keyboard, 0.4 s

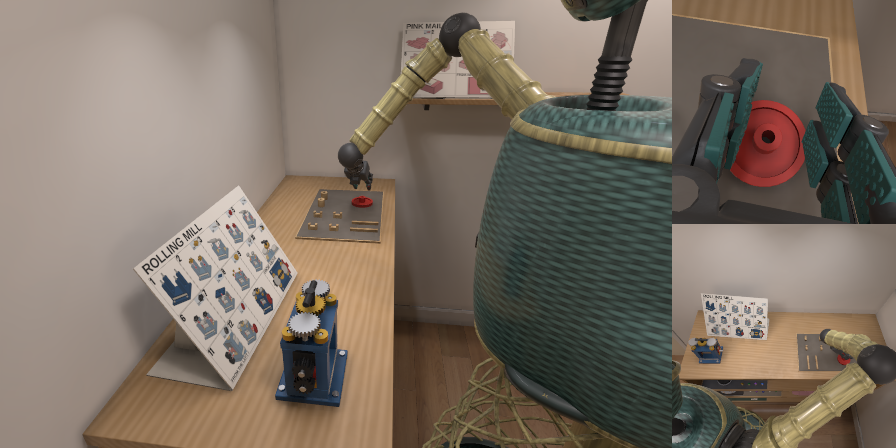R 99 522 1446, 24 67 70, 95 1 -32, 42. Base. Camera 624, -1 44 90, 100 1 0

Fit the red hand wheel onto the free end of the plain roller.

> d1 f8 w5 e1
